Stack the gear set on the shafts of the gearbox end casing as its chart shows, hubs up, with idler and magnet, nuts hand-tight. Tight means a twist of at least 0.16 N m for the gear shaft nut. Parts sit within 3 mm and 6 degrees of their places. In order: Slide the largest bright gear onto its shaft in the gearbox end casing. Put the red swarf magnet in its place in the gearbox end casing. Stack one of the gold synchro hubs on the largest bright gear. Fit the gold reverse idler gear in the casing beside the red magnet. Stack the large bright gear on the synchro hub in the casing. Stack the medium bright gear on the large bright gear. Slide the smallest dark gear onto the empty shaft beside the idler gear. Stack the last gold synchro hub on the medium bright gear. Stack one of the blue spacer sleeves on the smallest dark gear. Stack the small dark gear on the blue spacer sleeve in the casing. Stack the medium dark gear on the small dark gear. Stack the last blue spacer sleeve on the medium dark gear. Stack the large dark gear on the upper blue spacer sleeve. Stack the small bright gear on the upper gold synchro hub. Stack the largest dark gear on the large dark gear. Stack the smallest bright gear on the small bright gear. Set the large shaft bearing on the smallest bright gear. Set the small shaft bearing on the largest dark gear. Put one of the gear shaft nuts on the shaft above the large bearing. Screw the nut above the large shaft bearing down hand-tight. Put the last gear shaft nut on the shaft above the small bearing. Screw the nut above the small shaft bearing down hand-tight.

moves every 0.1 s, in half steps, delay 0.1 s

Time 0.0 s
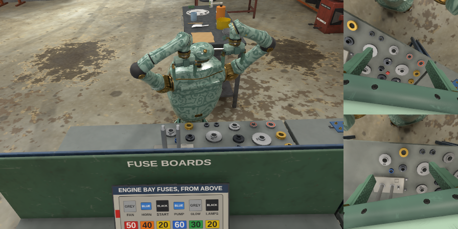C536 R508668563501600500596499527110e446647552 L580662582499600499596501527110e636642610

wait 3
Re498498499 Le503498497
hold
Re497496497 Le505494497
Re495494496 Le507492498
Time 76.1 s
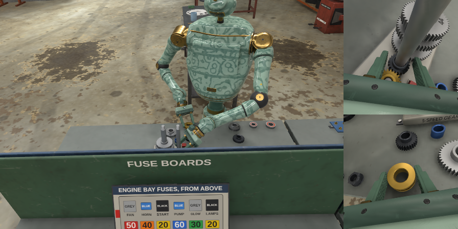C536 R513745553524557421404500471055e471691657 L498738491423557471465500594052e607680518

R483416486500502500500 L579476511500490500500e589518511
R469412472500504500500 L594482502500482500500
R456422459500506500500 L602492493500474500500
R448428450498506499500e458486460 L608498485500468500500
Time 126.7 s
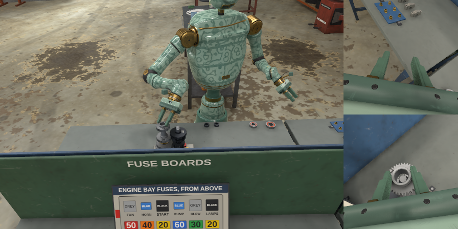C536 R475692489454557432417500556039e457673583 L685722578562557446434500425045e651700679

R502542501
R502546501
R500548500
R500534500
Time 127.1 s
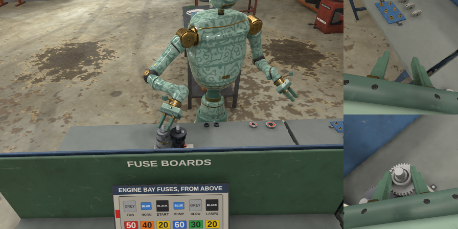C536 R475702490453557432417499556039e458675584 L685722578562557446434500425045e651700679

R500514500
hold
hold
R500512497503500497518
hold
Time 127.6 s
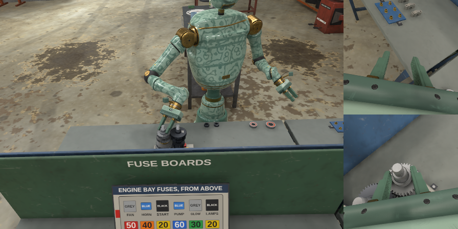C536 R475703490453556432418499557039e458676585 L685723578562557446434500425045e651700679

hold
hold
R502506504
R513496521
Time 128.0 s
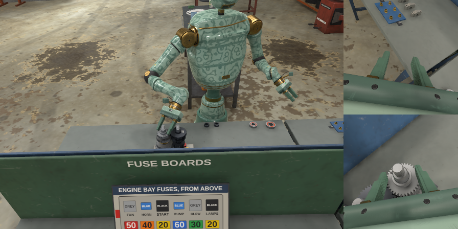C536 R475704489453556432418499557057e458676585 L685723578562557446434500425045e651700679

R528486541
R547480557500496497500e506522528
R564486563498490499500
R579500562500482500500
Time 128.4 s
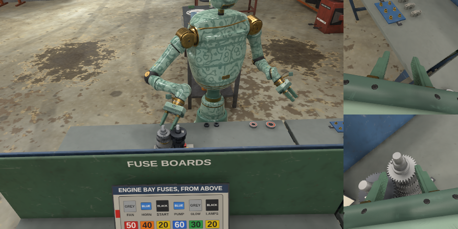C536 R482701497455557432417500555057e459678588 L685722578562557446434500425045e651700679

R591516556500478500500
R595522555500476500500
R596522553500474500500
R600524551500474500500
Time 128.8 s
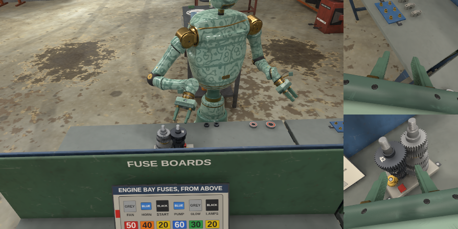C536 R500704510466557425409500542057e462684593 L685722578562557446434500425045e651700679

R601524547500474500500
R602522540501472498500
R604524537501472498500
R609524535500474500500
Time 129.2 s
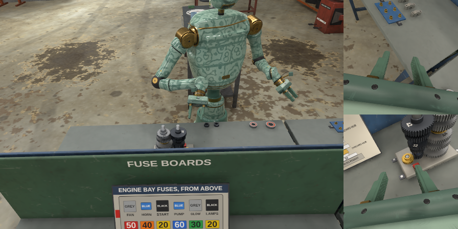C536 R522709520481557420403500523057e469690595 L685722578562557446434500425045e651700679

R610524531500474500500
R608526526498472499500
R607526524500472497500
R609524522501474498500
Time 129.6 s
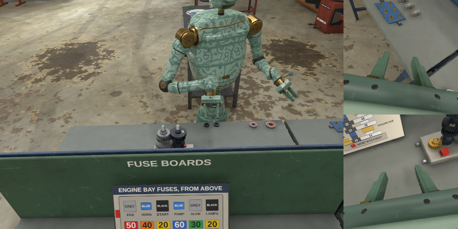C536 R549716528499557418400500500057e483697592 L685722578562557446434500425045e651700679

R610524523500474500500
R610526523500472500500
R609526522501472498500
R609526522501472498500
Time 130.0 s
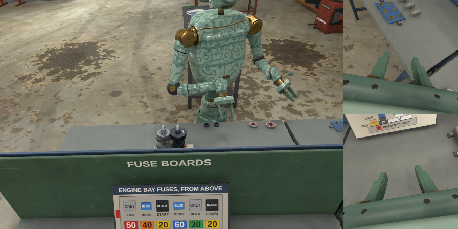C536 R570721532513557419401499484057e494700589 L685723578562557446434500425045e651700679

R609526525501472498500
R609526525501474498500
R609526525500474500500
R607524524500474500500
